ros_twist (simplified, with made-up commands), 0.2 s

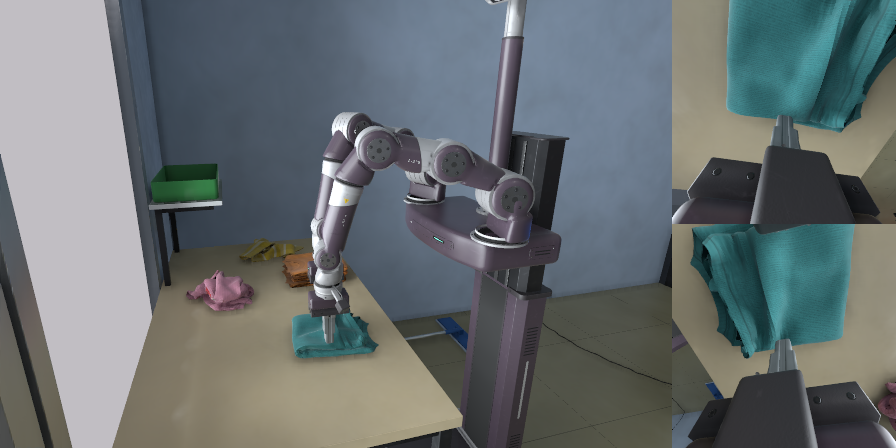R 426 -52 71, 0 6 -100, 100 -6 0, 0. L 457 92 55, -1 0 -100, -100 6 1, 0. Base. Camera 688 967 639, -26 -92 -30, -96 27 0

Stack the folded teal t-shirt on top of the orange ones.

right_twist: {linear: {x: -0.003, y: 0.000, z: 0.001}, angular: {x: 0.00, y: -0.02, z: 0.00}}
right_gripper: {position: 0.000}
left_twist: {linear: {x: 0.035, y: -0.012, z: -0.070}, angular: {x: 0.00, y: 0.00, z: 0.00}}
left_gripper: {position: 0.000}
cmd_vel: {linear: {x: 0.000, y: 0.000}, angular: {z: 0.00}}
